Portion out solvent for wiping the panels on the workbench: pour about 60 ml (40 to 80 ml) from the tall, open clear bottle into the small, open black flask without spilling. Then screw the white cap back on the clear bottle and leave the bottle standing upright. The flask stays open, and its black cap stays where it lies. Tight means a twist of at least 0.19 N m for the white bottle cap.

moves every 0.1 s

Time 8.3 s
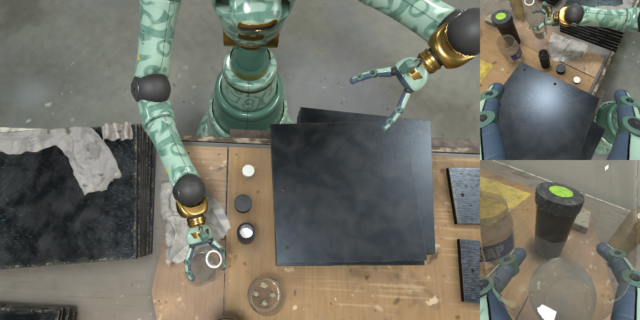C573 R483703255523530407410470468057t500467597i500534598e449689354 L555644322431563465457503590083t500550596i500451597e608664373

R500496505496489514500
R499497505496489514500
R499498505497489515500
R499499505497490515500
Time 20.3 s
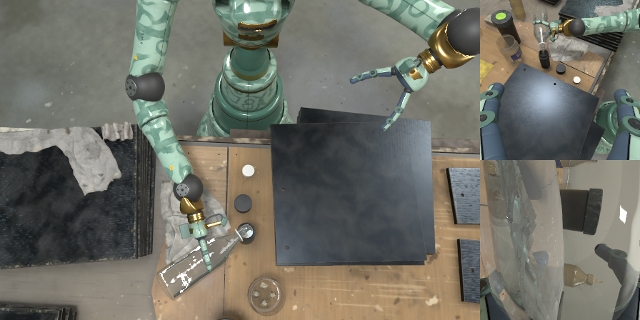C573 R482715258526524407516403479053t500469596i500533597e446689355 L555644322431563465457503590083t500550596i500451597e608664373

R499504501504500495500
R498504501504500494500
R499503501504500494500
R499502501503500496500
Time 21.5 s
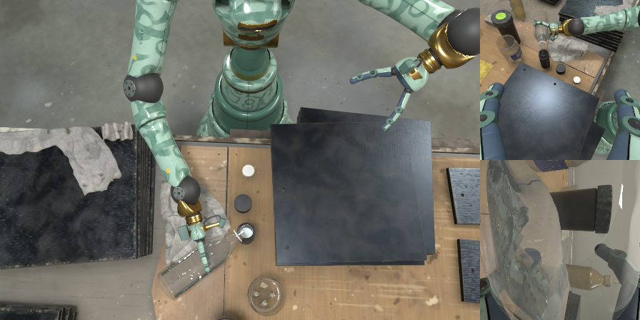C573 R481717258529528409506404472053t500469596i500533597e445688354 L555644322431563465457503590083t500550596i500451597e608664373

hold
hold
hold
hold
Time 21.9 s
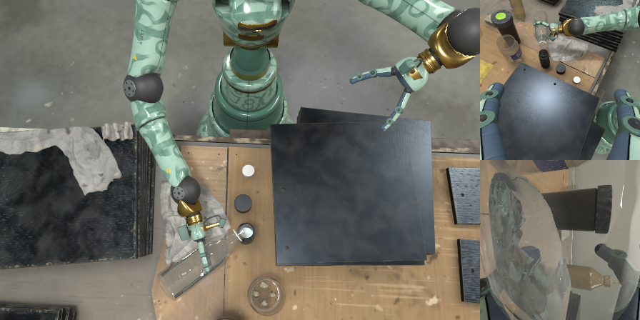C573 R481717258529528409506404472053t500469596i500533597e445688354 L555644322431563465457503590083t500550596i500451597e608664373

hold
hold
hold
hold
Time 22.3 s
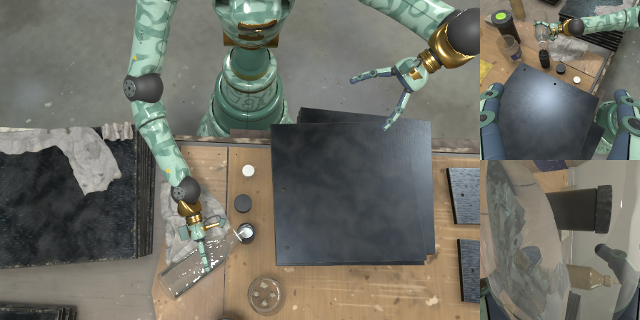C573 R481717258529528409506404472053t500469596i500533597e445688354 L555644322431563465457503590083t500550596i500451597e608664373

hold
hold
hold
hold
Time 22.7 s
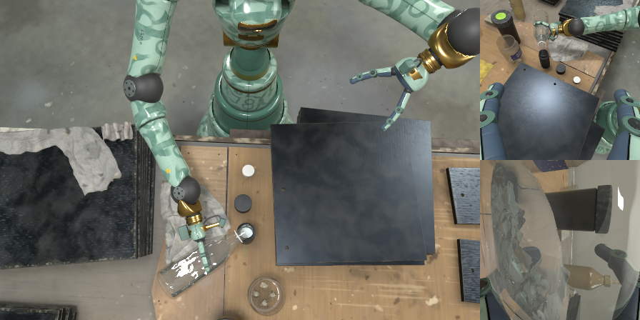C573 R481717258529528409506404472053t500469596i500533597e445688354 L555644322431563465457503590083t500550596i500451597e608664373

hold
hold
hold
hold
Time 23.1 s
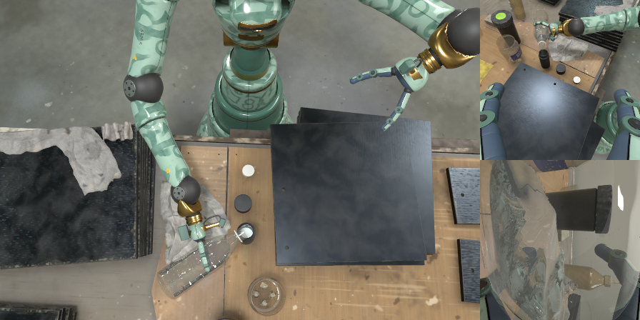C573 R481717258529528409506404472053t500469596i500533597e445688354 L555644322431563465457503590083t500550596i500451597e608664373

hold
hold
hold
hold
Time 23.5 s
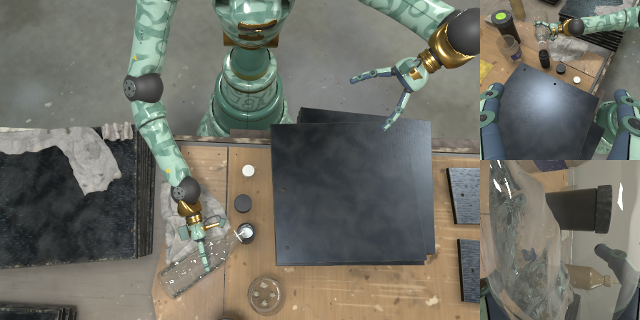C573 R481717258529528409506404472053t500469596i500533597e445688354 L555644322431563465457503590083t500550596i500451597e608664373

hold
hold
hold
hold
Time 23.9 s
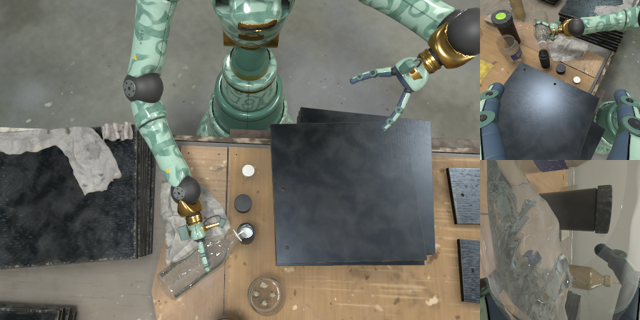C573 R481717258529528409506404472053t500469596i500533597e445688354 L555644322431563465457503590083t500550596i500451597e608664373

hold
hold
hold
hold
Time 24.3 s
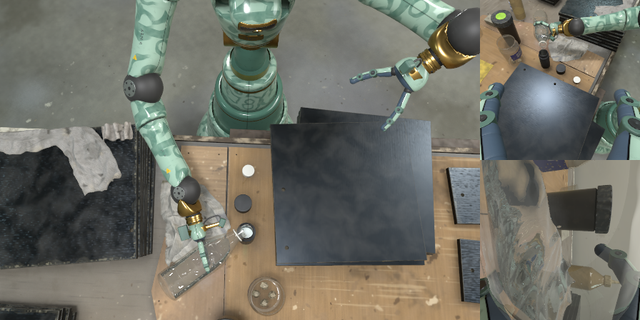C573 R481717258529528409506404472053t500469596i500533597e445688354 L555644322431563465457503590083t500550596i500451597e608664373

hold
hold
hold
hold
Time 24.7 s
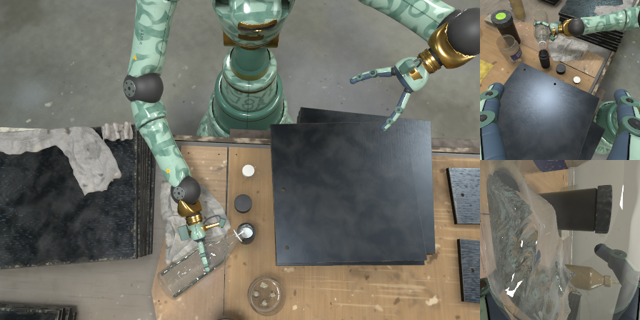C573 R481717258529528409506404472053t500469596i500533597e445688354 L555644322431563465457503590083t500550596i500451597e608664373

hold
hold
hold
hold
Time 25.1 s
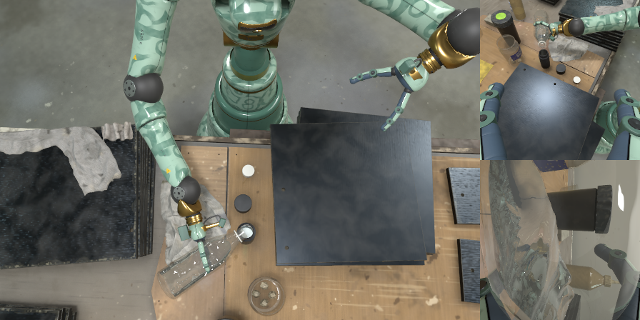C573 R481717258529528409506404472052t500469596i500532597e445688354 L555644322431563465457503590083t500550596i500451597e608664373

hold
hold
hold
hold
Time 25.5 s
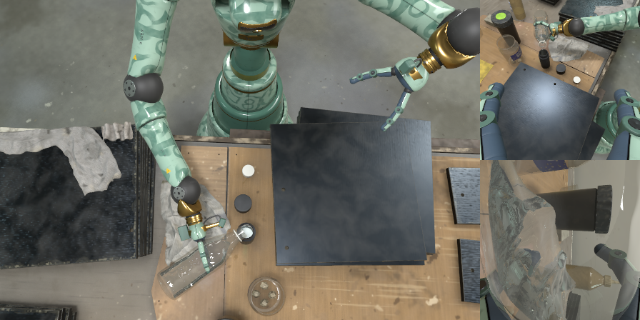C573 R481717258529528409506404472052t500469596i500532597e445688354 L555644322431563465457503590083t500550596i500451597e608664373

hold
hold
hold
hold
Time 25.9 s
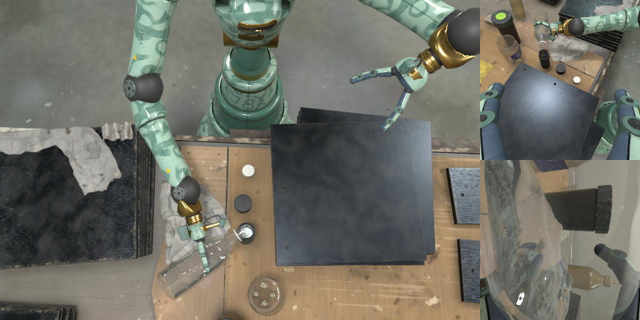C573 R481717258529528409506404472052t500469596i500532597e445688354 L555644322431563465457503590083t500550596i500451597e608664373

hold
hold
hold
hold
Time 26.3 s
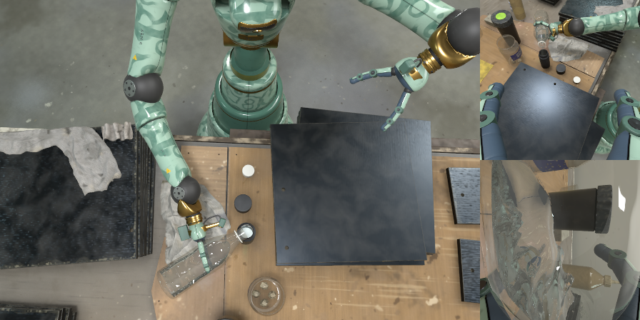C573 R481717258529528409506404472052t500469596i500532597e445688354 L555644322431563465457503590083t500550596i500451597e608664373

hold
hold
hold
hold
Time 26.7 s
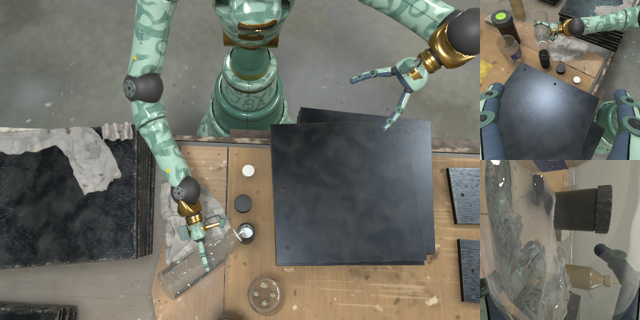C573 R481717258529528409506404472052t500469596i500532597e445688354 L555644322431563465457503590083t500550596i500451597e608664373

hold
hold
hold
hold
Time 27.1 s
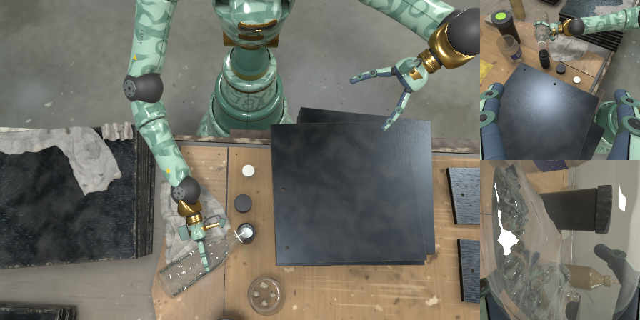C573 R481717258529528409506404472052t500469596i500532597e445688354 L555644322431563465457503590083t500550596i500451597e608664373

hold
hold
hold
hold
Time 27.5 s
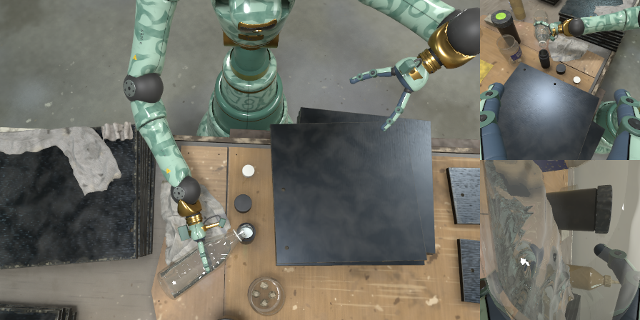C573 R481717258529528409506404472052t500469596i500532597e445688354 L555644322431563465457503590083t500550596i500451597e608664373

hold
hold
hold
hold
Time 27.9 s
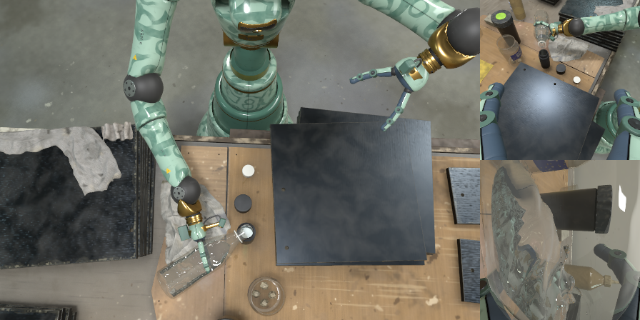C573 R481717258529528409506404472052t500469596i500532597e445688354 L555644322431563465457503590083t500550596i500451597e608664373

hold
Rt500518498i500478497
hold
hold
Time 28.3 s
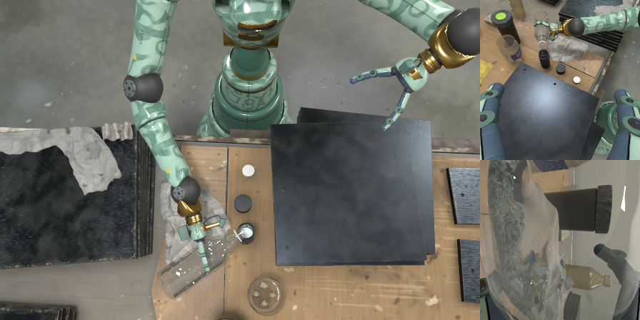C573 R481717258529528409506404472052t500469596i500532597e445688354 L555644322431563465457503590083t500550596i500451597e608664373

hold
hold
hold
hold
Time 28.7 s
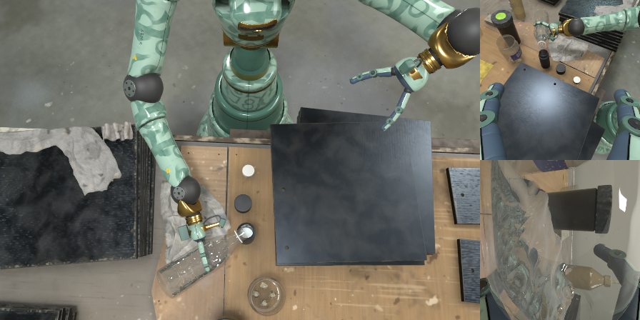C573 R481717258529528409506404472052t500469596i500532597e445688354 L555644322431563465457503590083t500550596i500451597e608664373

hold
hold
hold
hold
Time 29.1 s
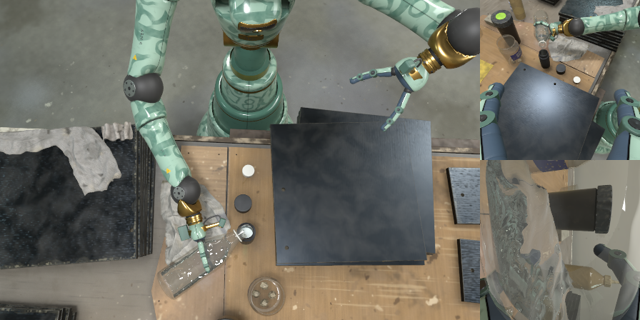C573 R481717258529528409506404472052t500469596i500532597e445688354 L555644322431563465457503590083t500550596i500451597e608664373

hold
hold
hold
hold
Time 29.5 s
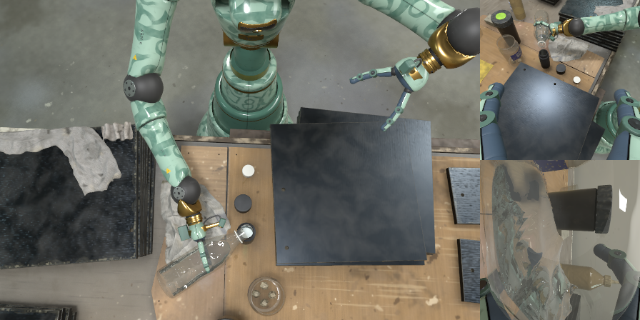C573 R481717258529528409506404472052t500469596i500532597e445688354 L555644322431563465457503590083t500550596i500451597e608664373

hold
hold
hold
hold
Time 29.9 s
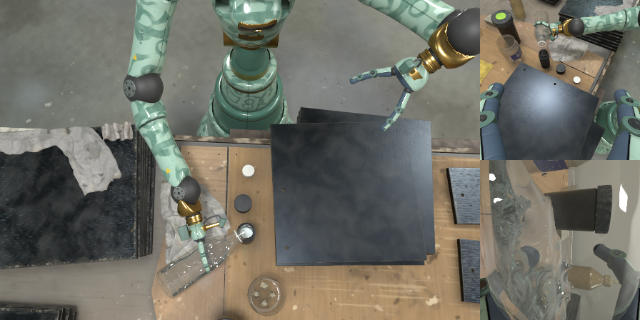C573 R481717258529528409506404472052t500469596i500532597e445688354 L555644322431563465457503590083t500550596i500451597e608664373

hold
hold
hold
hold
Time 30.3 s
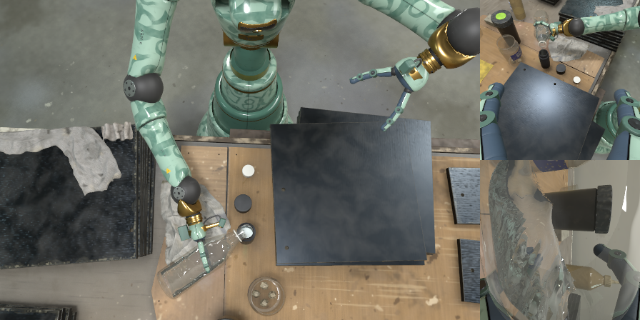C573 R481717258529528409506404472052t500469596i500532596e445688354 L555644322431563465457503590083t500550596i500451597e608664373

hold
hold
hold
hold
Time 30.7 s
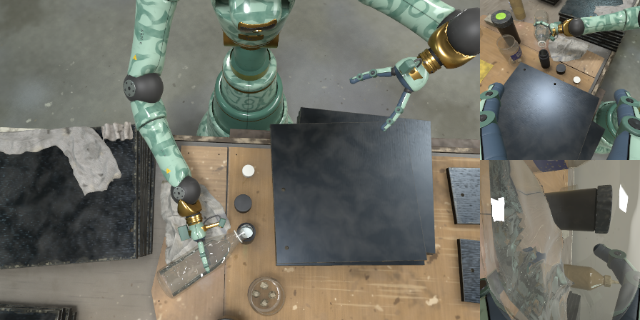C573 R481717258529528409506404472052t500469596i500532596e445688354 L555644322431563465457503590083t500550596i500451597e608664373

hold
hold
hold
hold
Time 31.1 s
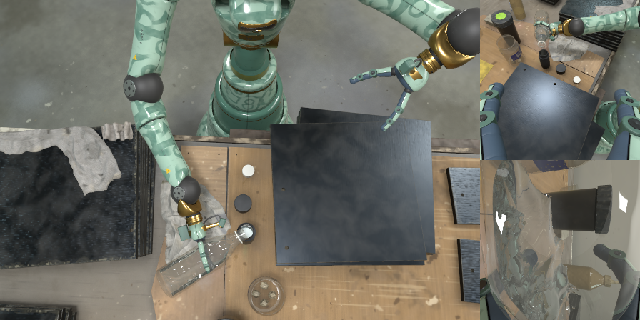C573 R481717258529528409506404472052t500469596i500532596e445688354 L555644322431563465457503590083t500550596i500451597e608664373

hold
hold
hold
hold
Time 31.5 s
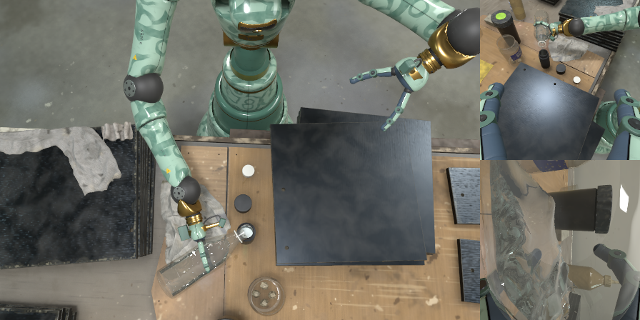C573 R481717258529528409506404472051t500469596i500532596e445688354 L555644322431563465457503590083t500550596i500451597e608664373

hold
hold
hold
hold
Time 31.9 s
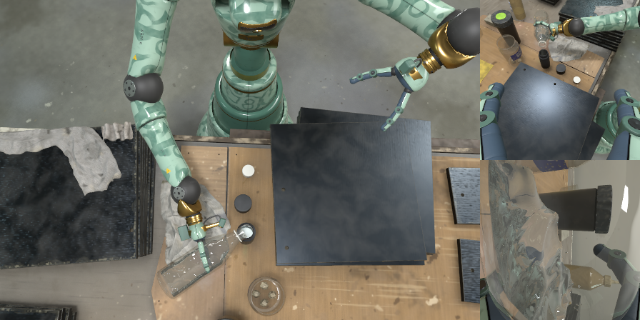C573 R481717258529528409506404472051t500469596i500532596e445688354 L555644322431563465457503590083t500550596i500451597e608664373

hold
hold
hold
hold
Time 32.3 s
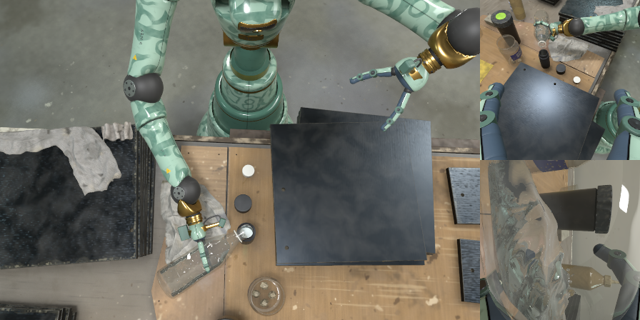C573 R481717258529528409506404472051t500469596i500531596e445688354 L555644322431563465457503590083t500550596i500451597e608664373

hold
hold
hold
hold
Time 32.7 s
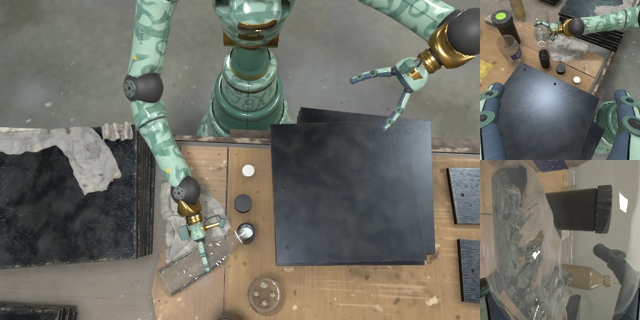C573 R481717258529528409506404472051t500469596i500531596e445688354 L555644322431563465457503590083t500550596i500451597e608664373

hold
hold
hold
hold
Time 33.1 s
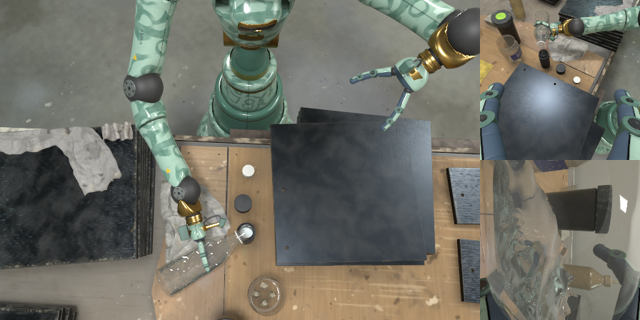C573 R481717258529528409506404472051t500469596i500531596e445688354 L555644322431563465457503590083t500550596i500451597e608664373

hold
hold
hold
hold
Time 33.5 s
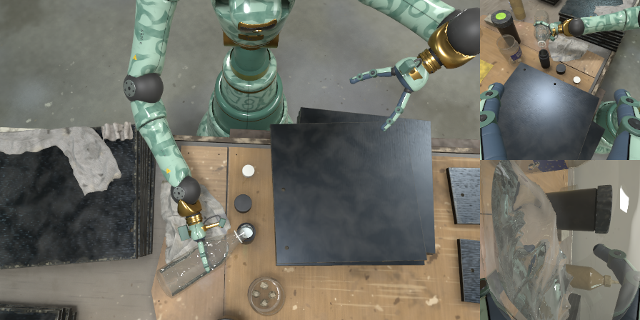C573 R481717258529528409506404472051t500469596i500531596e445688354 L555644322431563465457503590083t500550596i500451597e608664373

hold
hold
hold
hold
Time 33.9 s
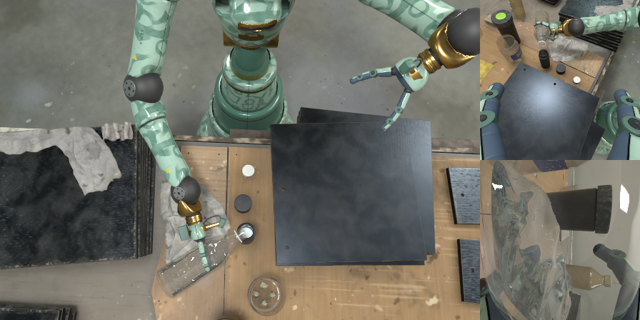C573 R481717258529528409506404472051t500469596i500531596e445688354 L555644322431563465457503590083t500550596i500451597e608664373

hold
hold
hold
hold
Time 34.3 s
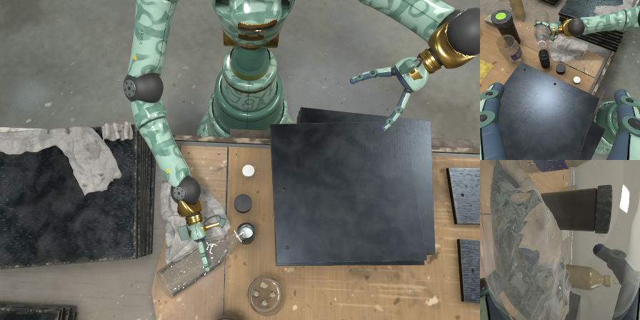C573 R481717258529528409506404472051t500469596i500531596e445688354 L555644322431563465457503590083t500550596i500451597e608664373

hold
hold
hold
hold
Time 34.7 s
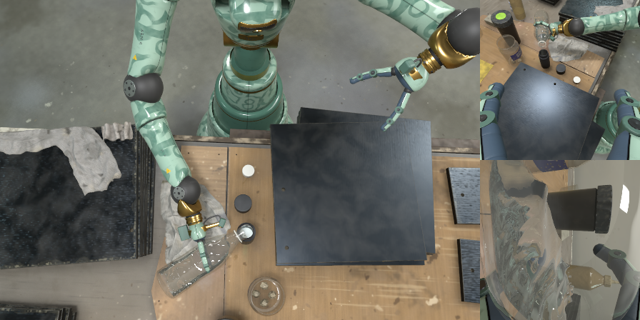C573 R481717258529528409506404472051t500469596i500531596e445688354 L555644322431563465457503590083t500550596i500451597e608664373

hold
hold
hold
hold
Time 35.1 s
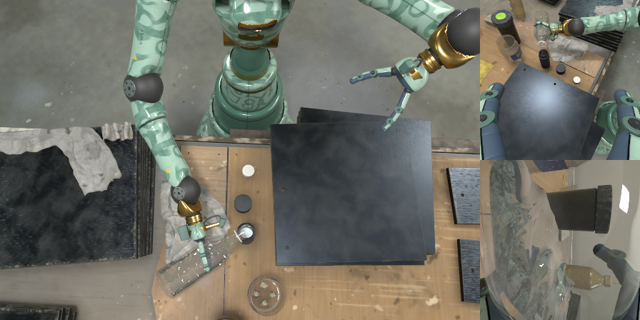C573 R481717258529528409506404472051t500469596i500531596e445688354 L555644322431563465457503590083t500550596i500451597e608664373

hold
hold
hold
hold
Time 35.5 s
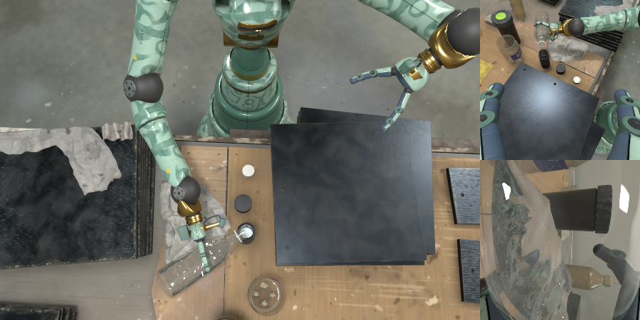C573 R481717258529528409506404472051t500469596i500531596e445688354 L555644322431563465457503590083t500550596i500451597e608664373

hold
hold
hold
hold
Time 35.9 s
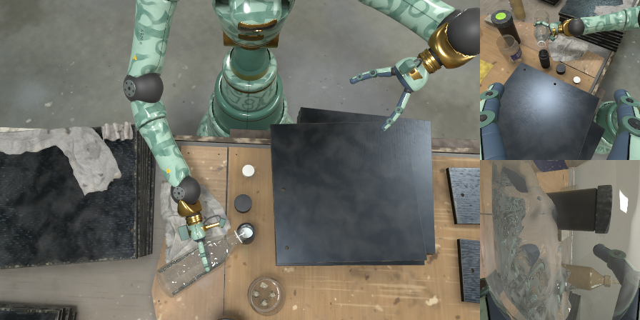C573 R481717258529528409506404472051t500469596i500531596e445688354 L555644322431563465457503590083t500550596i500451597e608664373

hold
hold
hold
hold
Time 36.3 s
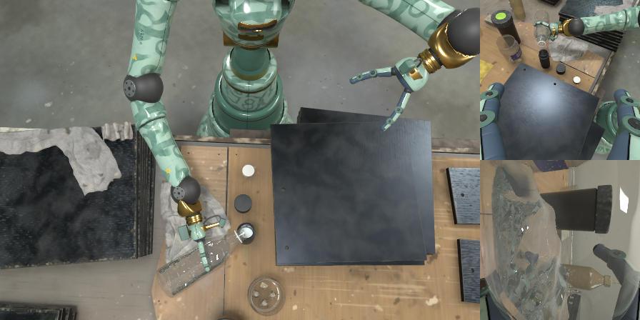C573 R481717258529528409506404472051t500469596i500531596e445688354 L555644322431563465457503590083t500550596i500451597e608664373

hold
hold
hold
hold
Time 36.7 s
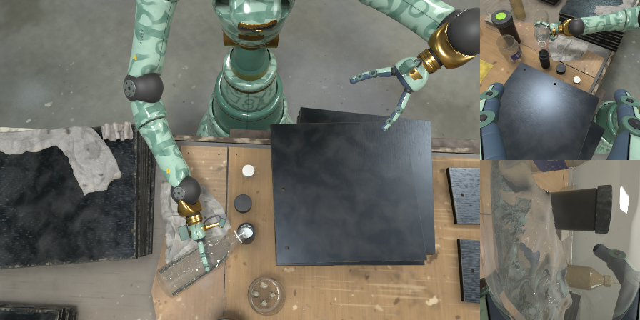C573 R481717258529528409506404472051t500469596i500531596e445688354 L555644322431563465457503590083t500550596i500451597e608664373

hold
hold
hold
hold
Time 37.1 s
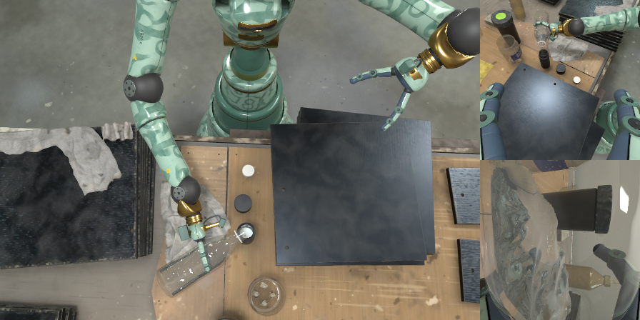C573 R481717258529528409506404472051t500469596i500531596e445688354 L555644322431563465457503590083t500550596i500451597e608664373

hold
hold
hold
hold
